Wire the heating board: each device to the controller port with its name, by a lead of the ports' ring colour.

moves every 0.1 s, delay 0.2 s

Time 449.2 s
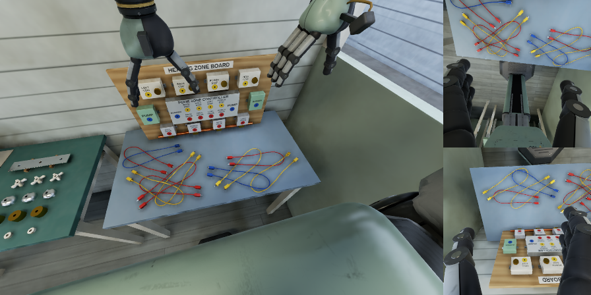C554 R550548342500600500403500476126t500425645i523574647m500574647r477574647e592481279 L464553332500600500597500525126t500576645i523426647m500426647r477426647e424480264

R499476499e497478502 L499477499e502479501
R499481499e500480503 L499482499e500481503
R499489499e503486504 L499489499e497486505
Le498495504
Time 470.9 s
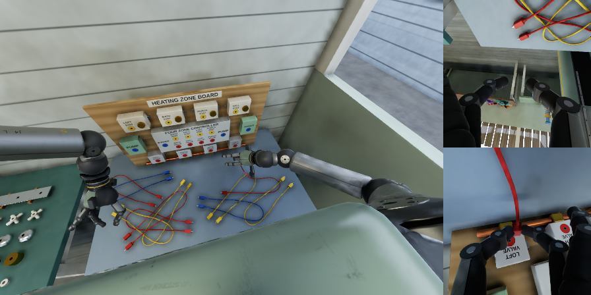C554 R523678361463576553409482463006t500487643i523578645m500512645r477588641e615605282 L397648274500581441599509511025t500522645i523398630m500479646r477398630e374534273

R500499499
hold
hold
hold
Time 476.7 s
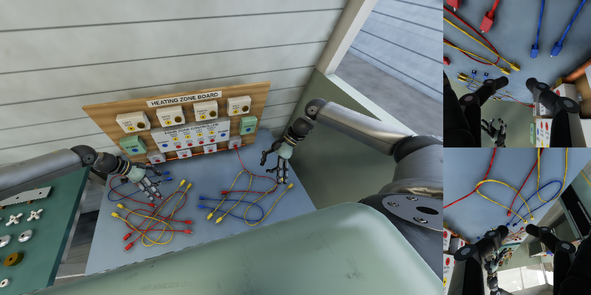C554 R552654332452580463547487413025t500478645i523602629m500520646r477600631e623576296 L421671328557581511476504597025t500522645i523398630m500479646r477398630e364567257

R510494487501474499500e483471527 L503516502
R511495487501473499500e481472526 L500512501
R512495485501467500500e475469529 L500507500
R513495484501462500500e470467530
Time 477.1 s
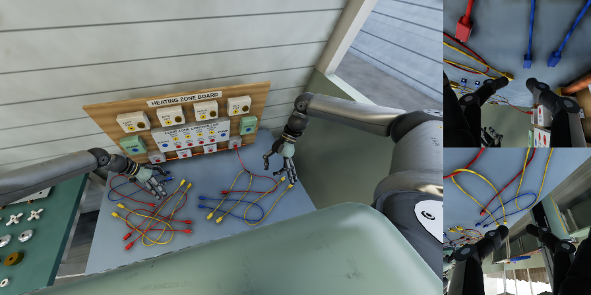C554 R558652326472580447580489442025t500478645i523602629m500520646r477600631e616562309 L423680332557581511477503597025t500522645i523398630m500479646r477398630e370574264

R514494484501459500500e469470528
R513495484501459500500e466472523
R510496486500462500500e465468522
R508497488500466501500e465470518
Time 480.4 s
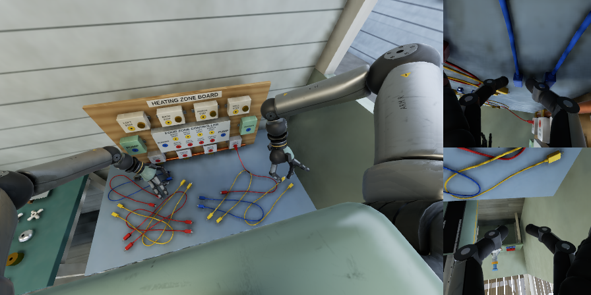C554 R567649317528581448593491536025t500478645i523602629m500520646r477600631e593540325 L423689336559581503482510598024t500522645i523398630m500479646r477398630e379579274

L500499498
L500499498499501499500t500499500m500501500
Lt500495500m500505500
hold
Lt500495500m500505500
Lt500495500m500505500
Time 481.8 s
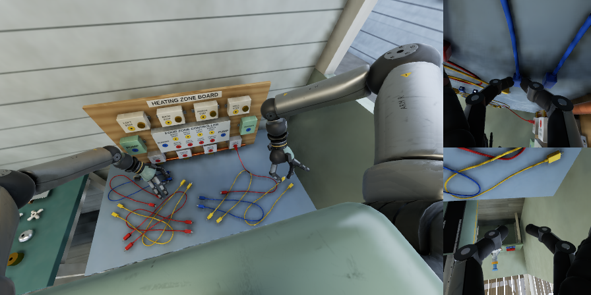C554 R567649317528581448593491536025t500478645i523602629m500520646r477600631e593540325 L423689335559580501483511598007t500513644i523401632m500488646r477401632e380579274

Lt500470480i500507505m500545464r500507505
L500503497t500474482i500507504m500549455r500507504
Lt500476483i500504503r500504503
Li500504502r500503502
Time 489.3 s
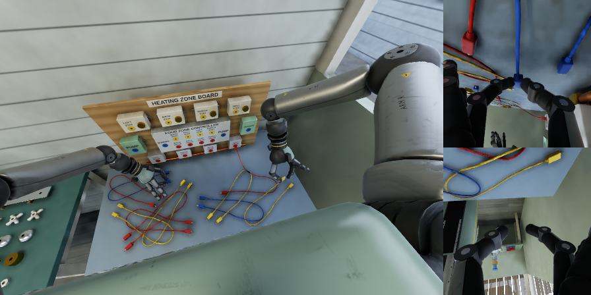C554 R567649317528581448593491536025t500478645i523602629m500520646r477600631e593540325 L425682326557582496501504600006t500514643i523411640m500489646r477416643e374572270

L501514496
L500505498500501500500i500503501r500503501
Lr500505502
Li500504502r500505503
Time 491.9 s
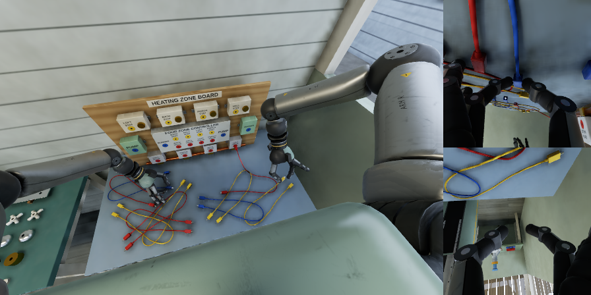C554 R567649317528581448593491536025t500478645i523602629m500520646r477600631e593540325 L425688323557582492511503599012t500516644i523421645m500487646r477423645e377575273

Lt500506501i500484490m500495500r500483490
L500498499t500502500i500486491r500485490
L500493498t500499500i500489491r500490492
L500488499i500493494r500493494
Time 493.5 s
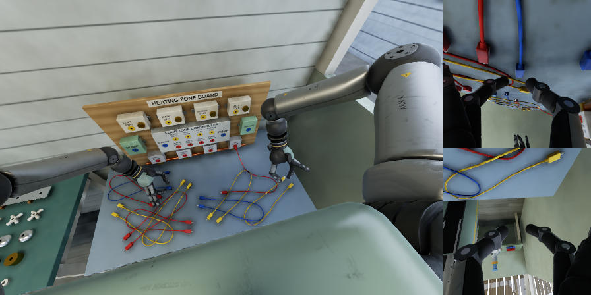C554 R567649317528581448593491536025t500478645i523602629m500520646r477600631e593540325 L425684323557582492511502599024t500522644i523402633m500480646r477398629e375573271

hold
L499490500t500503500m500497500
L499480503500497500500t500506500i500496496m500494500
L497471512500486499500
L494469522500473497500
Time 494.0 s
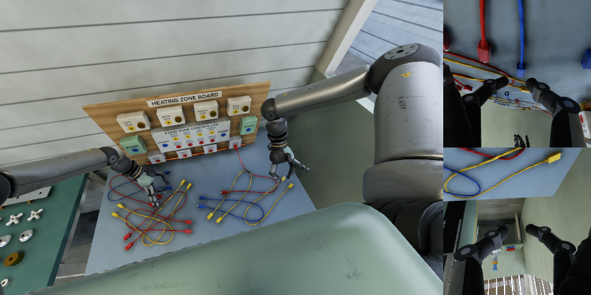C554 R567649317528581448593491536025t500478645i523602629m500520646r477600631e593540325 L425682323557582492511502599027t500523644i523403634m500478646r477398629e373571270

L492481529500462495500
L491498533501457495500r500499500
L492515532502458495500i500496497
L493526528503464496500
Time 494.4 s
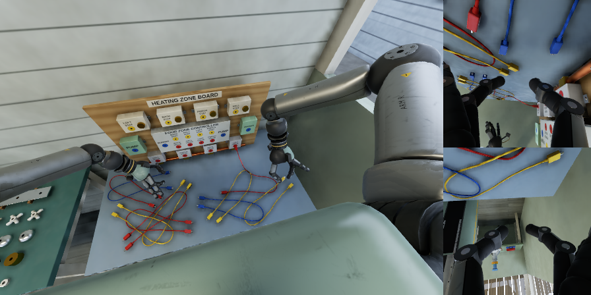C554 R567649317528581448593491536025t500478645i523602629m500520646r477600631e593540325 L423672332559579513475503597035t500527644i523403634m500474646r477398629e367571260

L497528518502478498500
L499523508i500496496e509514506
L501512502501498500500e506506507
L501504499i500496497
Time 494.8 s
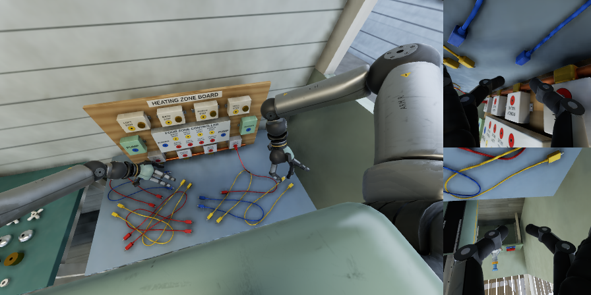C554 R567649317528581448593491536025t500478645i523602629m500520646r477600631e593540325 L420681345550576542432504573036t500528644i523401632m500474646r477397629e367581254

Li500497498
Li500497497
L500500499
L499502499499500498500i500498498
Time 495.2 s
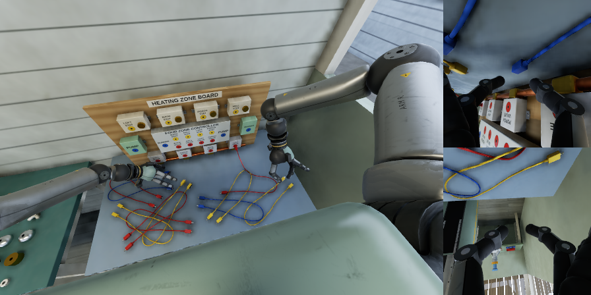C554 R567649317528581448593491536025t500478645i523602629m500520646r477600631e593540325 L420685345549575544430503572036t500528644i523398630m500474646r477397629e368583255

L498504498498500496500
L498506498497500496500
L499506498
L500505498499501499500
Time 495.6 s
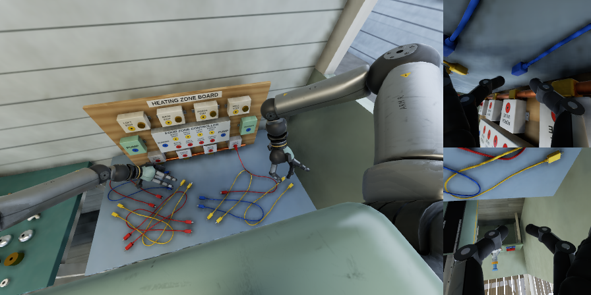C554 R567649317528581448593491536025t500478645i523602629m500520646r477600631e593540325 L419686345551575543430506572036t500528644i523400631m500474646r477397629e369584255

L500504498
L500502499
L500501499
hold
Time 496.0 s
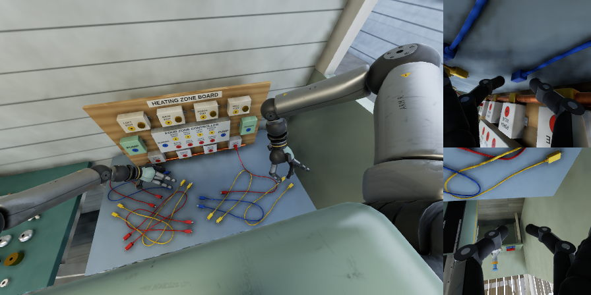C554 R567649317528581448593491536025t500478645i523602629m500520646r477600631e593540325 L419689345553574541431510572036t500528644i523399631m500474646r477397629e370585257

Li500498498
Lt500499500m500501500
Lt500496500m500505500
hold
Lt500496500m500505500
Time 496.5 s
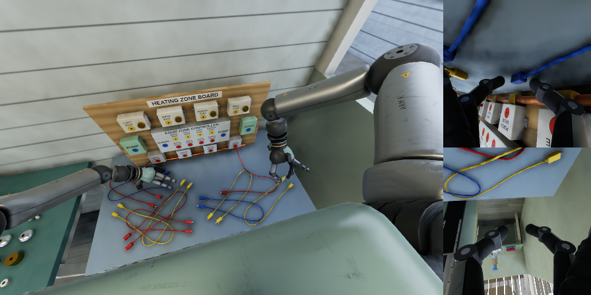C554 R567649317528581448593491536025t500478645i523602629m500520646r477600631e593540325 L419689345553574541431510572034t500527644i523399631m500475646r477397629e370585257

Lt500496500m500505500
Lm500505500
Lt500496500m500505500
Lm500505500
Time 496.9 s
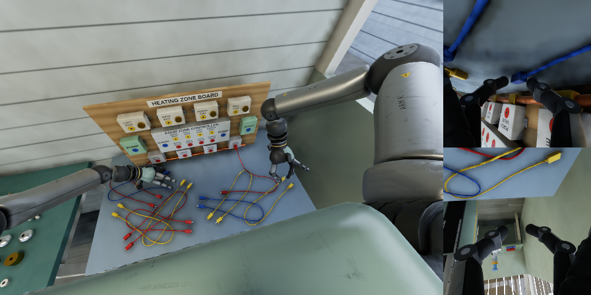C554 R567649317528581448593491536025t500478645i523602629m500520646r477600631e593540325 L419689345553574541431510572023t500522644i523399631m500481646r477397629e370585257

Lt500496501m500505500
Lt500496501m500505500
Lt500496500m500505500
Lt500495498i500499499m500509497
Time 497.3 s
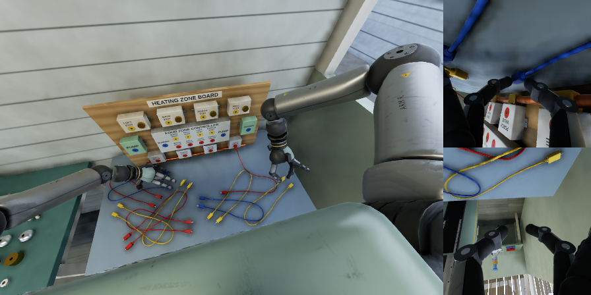C554 R567649317528581448593491536025t500478645i523602629m500520646r477600631e593540325 L419689345553574541431510572015t500519645i523399631m500486647r477397629e370585257

Lt500482492i500501501m500528485r500503503
Lt500471483i500504503m500542469r500506505
Lt500466479i500507505m500546462r500506505
Lt500465477i500507506m500547458r500506505
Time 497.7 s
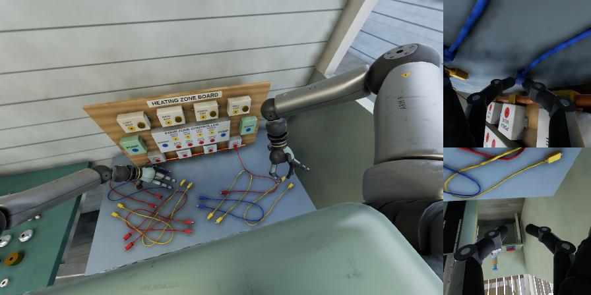C554 R567649317528581448593491536025t500478645i523602629m500520646r477600631e593540325 L419689345553574541431510572008t500516644i523400631m500490646r477399630e370585257

Lt500470480i500506505r500506505
L501503498t500474483i500507505m500546457r500506505
Lr500506504
hold
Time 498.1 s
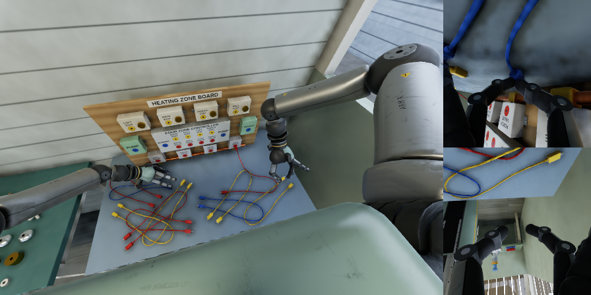C554 R567649317528581448593491536025t500478645i523602629m500520646r477600631e592540326 L419688345553574541431510572000t500506639i523405636m500491646r477407637e370585257

L501504498500500500500i500507504r500503502
L500499499r500504502
hold
Li500507504m500547456r500503502
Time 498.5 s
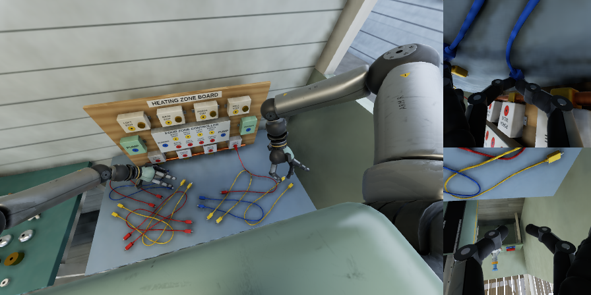C554 R567649317528581448593491536025t500478645i523602629m500520646r477600631e592540326 L418688345554574540431511572000t500506639i523407637m500491646r477411640e370585257

Li500507504r500504502
hold
L500499499500500500500
Li500507504r500502501
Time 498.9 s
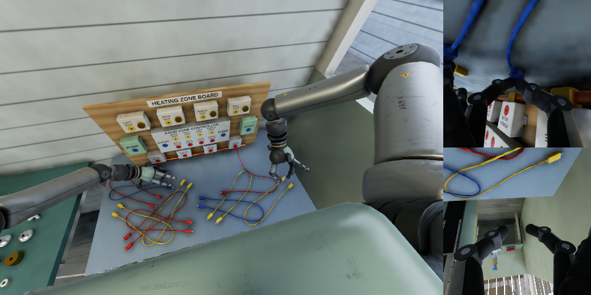C554 R567649317528581448593491536025t500478645i523602629m500520646r477600631e592540325 L419688345554574540431511572000t500506639i523411639m500491646r477416643e370585257

Li500507504r500503501
Li500507504
Lt500477485i500505503m500546457r500501500
Lt500485491i500499500m500537471r500494497
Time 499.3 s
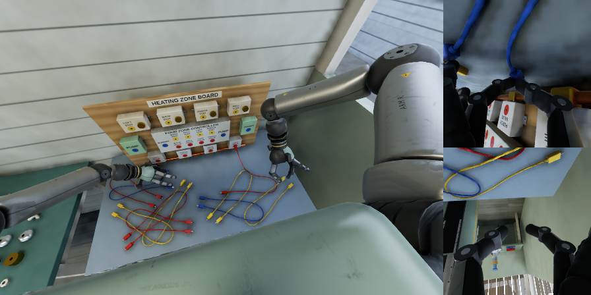C554 R567649317528581448593491536025t500478645i523602629m500520646r477600631e593540325 L419687345554574540431512571000t500506639i523415642m500491646r477421645e370585257

Lt500501501i500491494m500512492r500486492
Lt500514505i500490493m500491500r500479486
Lt500517506i500491494m500487501r500482487
Lt500517505i500488491m500483503r500489492
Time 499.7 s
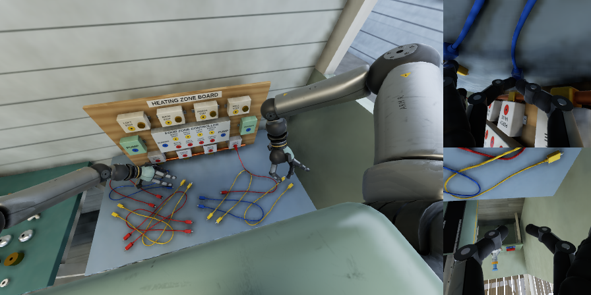C554 R567649317528581448593491536025t500478645i523602629m500520646r477600631e593540325 L419688345554574540431512572000t500508640i523411639m500493645r477412640e370585257

Lt500514504i500491494m500492502
Lt500509502i500494495
Lt500501500i500498498
L501501498t500496499i500499499m500501500
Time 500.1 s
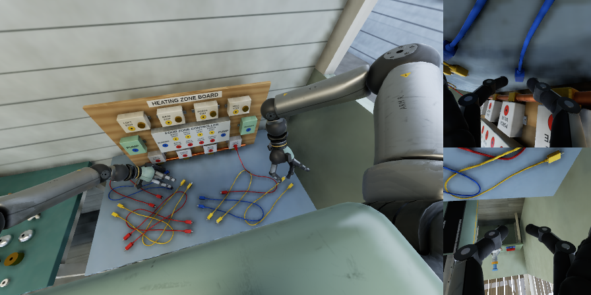C554 R567649317528581448593491536025t500478645i523602629m500520646r477600631e593540325 L419688345554574540431511572029t500525646i523398630m500479647r477397629e370585257

L501502498501500501500i500496497
L501498498
L500492499i500498498
L500488499
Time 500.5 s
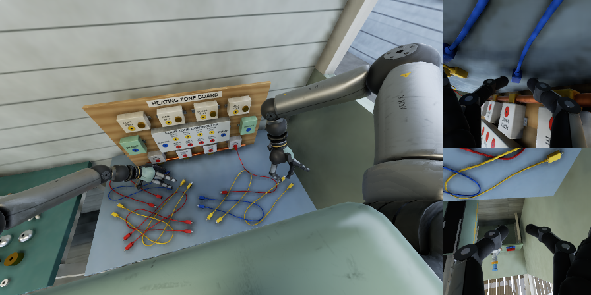C554 R567649317528581448593491536025t500478645i523602629m500520646r477600631e593540325 L419688344553574541431510572026t500523645i523398629m500479647r477397629e370585256

L501488499
L500493499
hold
hold
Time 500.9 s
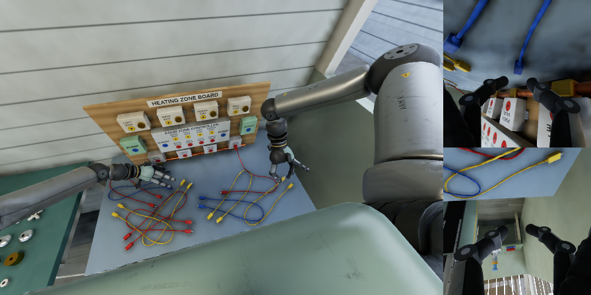C554 R567649317528581448593491536025t500478645i523602629m500520646r477600631e593540325 L419684345553574541431510572026t500523645i523397629m500479647r477397629e368583255

Lt500501500m500498500
L501501499t500505500m500495500
L502503498m500495500
L502504497
L501504498500500499500
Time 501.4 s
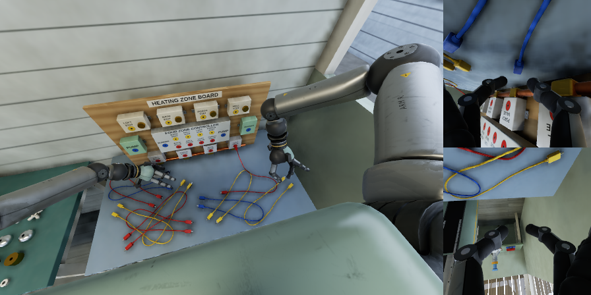C554 R567649317528581448593491536025t500478645i523602629m500520646r477600631e593540325 L419685344553574541431510572032t500526645i523397629m500476647r477397629e368583255

L500504499
L500504499
L500504498
L501504498
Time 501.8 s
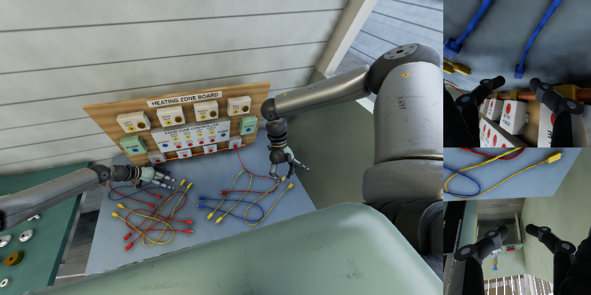C554 R567649317528581448593491536025t500478645i523602629m500520646r477600631e593540325 L419687344554574541431511572036t500528645i523397629m500474647r477397629e369585256

L501504499
L501504500
L500503500
L500499499
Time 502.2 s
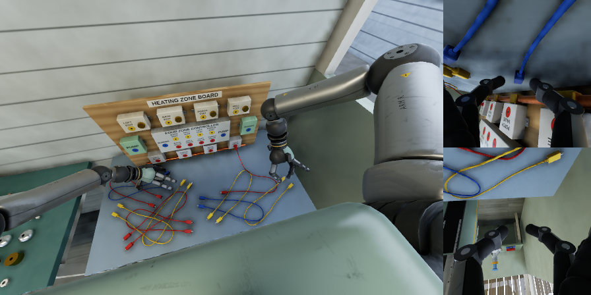C554 R567649317528581448593491536025t500478645i523602629m500520646r477600631e593540325 L419689344554574541431511572036t500528645i523397629m500474647r477397629e370586256

hold
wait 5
L501498498500499501500t500499500m500502500
Lt500495500m500506500
L500499499
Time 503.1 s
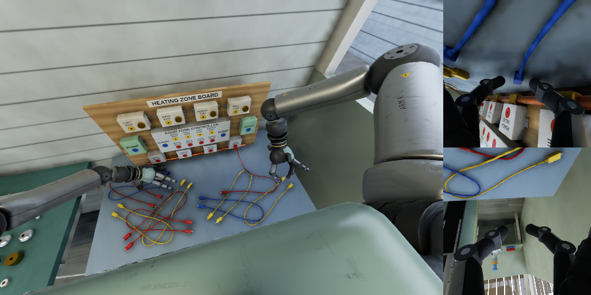C554 R567649317528581448593491536025t500478645i523602629m500520646r477600631e593540325 L419689344554574541431511572035t500527645i523397629m500474647r477397629e370586256

Lt500495500m500506500
Lt500495500m500506500
Lt500495500m500506500
Lt500495500m500506500
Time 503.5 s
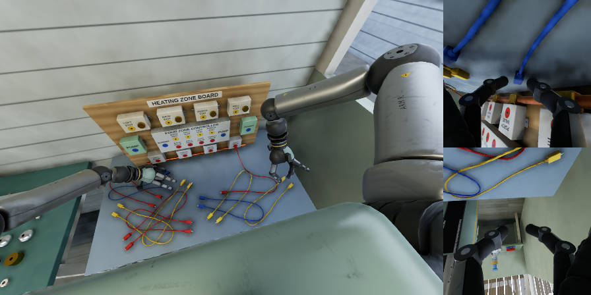C554 R567649317528581448593491536025t500478645i523602629m500520646r477600631e593540325 L419689344553574541430510571025t500523645i523397629m500480647r477397629e370586256

Lt500495500m500506500
Lt500495500m500506500
Lt500495500m500506500
Lt500493497i500501501m500512494
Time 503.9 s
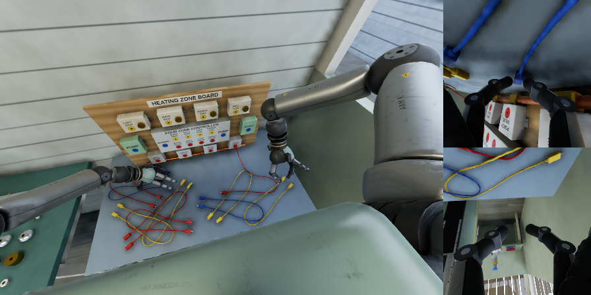C554 R567649317528581448593491536025t500478645i523602629m500520646r477600631e593540325 L419689344553574541430510571012t500517645i523397629m500487647r477397629e370586256

Lt500478489i500505505m500534479r500503503
Lt500466478i500506505m500548459r500506505
Lt500463475i500506505m500550454r500506505
Lt500465477i500506505m500549457r500506505
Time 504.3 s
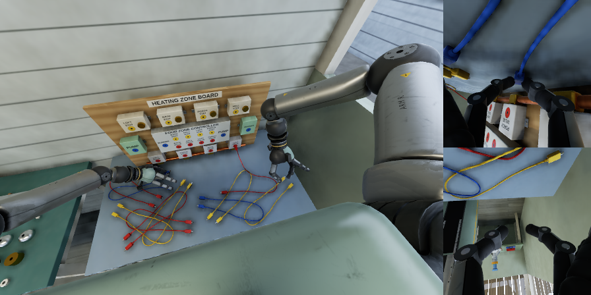C554 R567649317528581448593491536025t500478645i523602629m500520646r477600631e593540325 L419689344553574541430510571008t500515645i523398630m500490647r477398630e370586256

Lt500470481i500506505r500506505
Lt500474483i500507505m500549454r500506505
Lr500506504
hold
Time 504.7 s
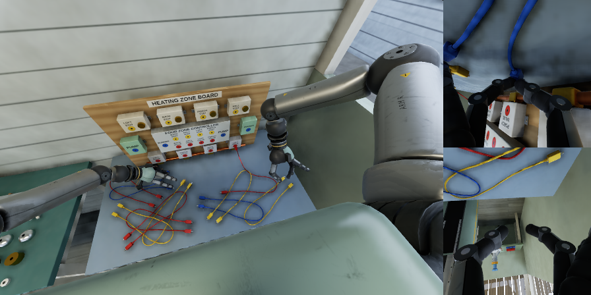C554 R567649317528581448593491536025t500478645i523602629m500520646r477600631e592540326 L419688345553574541430510571000t500506640i523406636m500491646r477406637e369585256

Lt500474482i500506504
hold
L500499499500500500500
hold
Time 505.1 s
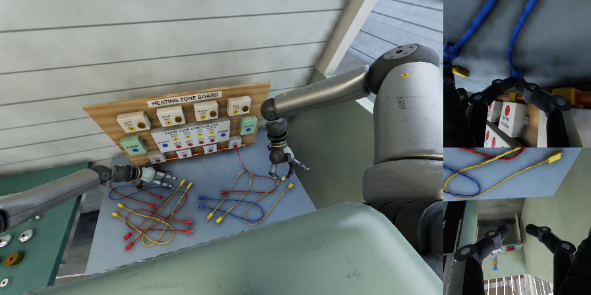C554 R567649317528581448593491536025t500478645i523602629m500520646r477600631e592540326 L419688345553574541430510571000t500506640i523408638m500491646r477415642e369585256

L500500500
hold
hold
L500499499500500500500
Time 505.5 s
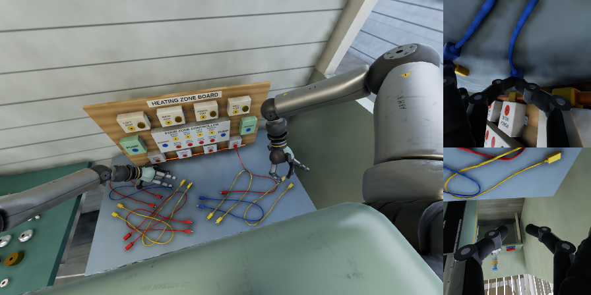C554 R567649317528581448593491536025t500478645i523602629m500520646r477600631e593540325 L419688344553574541430511571000t500506640i523409639m500491647r477415643e370585256

hold
hold
hold
hold
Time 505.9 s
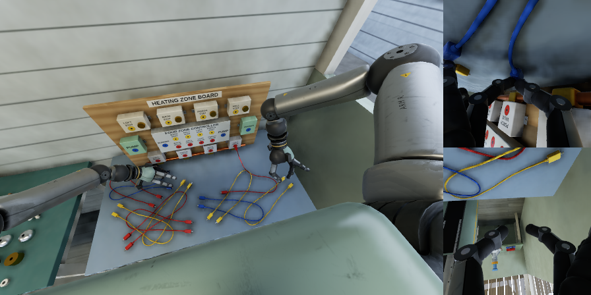C554 R567649317528581448593491536025t500478645i523602629m500520646r477600631e593540325 L419688344554574540430512571000t500506640i523410639m500491647r477415643e370585256

Lt500477485i500502501m500547458
Lt500490495i500498499m500531479r500494496
Lt500508503i500494495m500502496r500487491
Lt500516505i500488490m500488500r500481486
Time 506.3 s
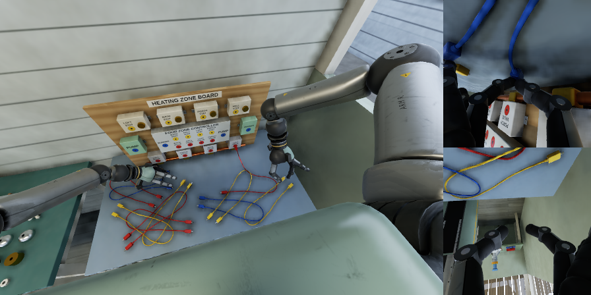C554 R567649317528581448593491536025t500478645i523602629m500520646r477600631e593540325 L419688344554574541430512571000t500506640i523410639m500491647r477415643e370585256

Lt500517505i500489491m500485501r500485488
Lt500517504r500492493
Lt500513503m500494501
Lt500506501m500499500r500497497
